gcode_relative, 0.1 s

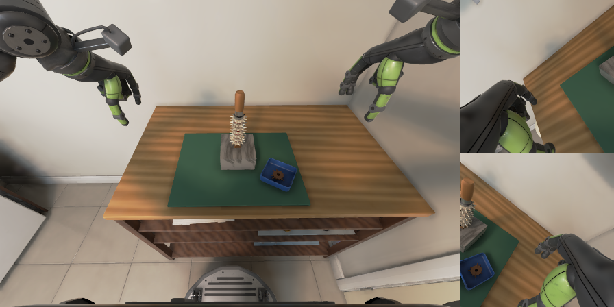R 419 -269 1153, 0 1 -100, 100 2 0, 80, tips 15 -1 124, 24 94 125, 6 95 125, -10 40 66, -21 39 60. L 455 240 1108, -1 1 -100, -100 0 1, 47, tips 15 -4 123, 15 -89 124, 6 -44 74, -10 -41 66, -22 -39 60. Base. Head 0 49. Camera 100 0 1349, 66 0 -75, 0 -100 0

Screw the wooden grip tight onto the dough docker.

M2
